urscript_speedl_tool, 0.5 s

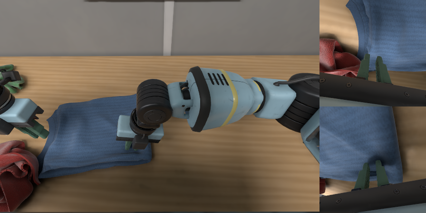R -83 429 186, -34 94 -4, 94 34 9, 16. L -328 368 194, 7 100 0, 100 -7 -6, 15. Base. Head 0 52. Camera 1258, 0 79 62, 100 0 0

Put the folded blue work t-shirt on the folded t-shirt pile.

speedl(in_tool([-0.003, -0.007, -0.028, -0.14, 0.00, -0.04]), a=5) # right
rq_move(201) # right
speedl(in_tool([0.060, 0.012, -0.007, 0.05, -0.02, 0.69]), a=5) # left
rq_move(202) # left
set_base([0.000, 0.000, 0.000])
set_head([0.00, 0.00])
